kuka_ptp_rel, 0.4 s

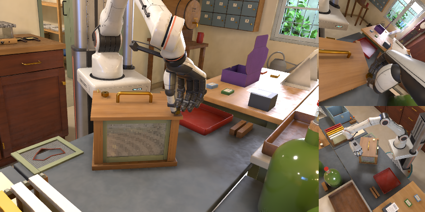R joints 6 38 77 -4 108 -166, 613 48 950, 0 2 -100, -48 88 2, 19, tips 22 51 173, 30 93 177, 6 90 177, -18 90 172, -39 93 155. Torso joints 496. Base. Camera 1278 -424 1282, -79 48 -38, 49 87 8

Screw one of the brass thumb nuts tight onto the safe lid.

PTP_REL {A1 2.81, A2 -9.12, A3 14.46, A4 17.02, A5 -20.80, A6 22.91}
GRIP(1.1)
SET_thumb({thumb_x 0.6, thumb_y 5.7, thumb_z -0.5})
SET_index({index_x -0.3, index_y -5.5, index_z -0.8})
SET_middle({middle_x 0.0, middle_y -3.0, middle_z -0.4})
SET_ring({ring_x 0.0, ring_y -2.1, ring_z 0.0})
SET_little({little_x -0.1, little_y -3.2, little_z 0.0})
